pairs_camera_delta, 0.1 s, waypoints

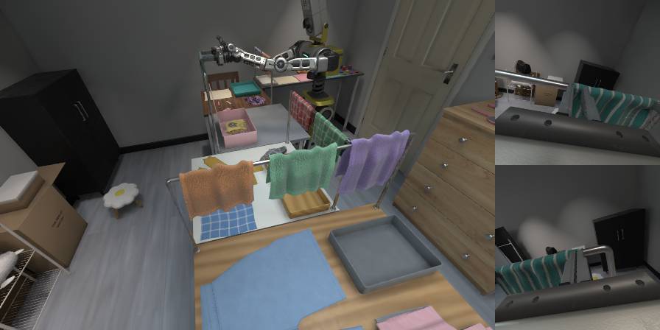R -321 -803 1479, -95 24 -19, -30 -55 78, 2. L -274 -680 1324, -99 11 -3, -10 -67 74, 15. Base. Camera 1583, -6 -77 -64

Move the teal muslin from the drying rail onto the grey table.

R: position x=-3 y=+3 z=-1 rotation rx=+0.2 ry=+0.3 rz=+0.1 grip=+2 | L: position x=-1 y=+2 z=-2 rotation rx=+0.2 ry=+0.1 rz=+0.5 grip=-3 | base forward=+0 left=+0 turn_left=+0.0
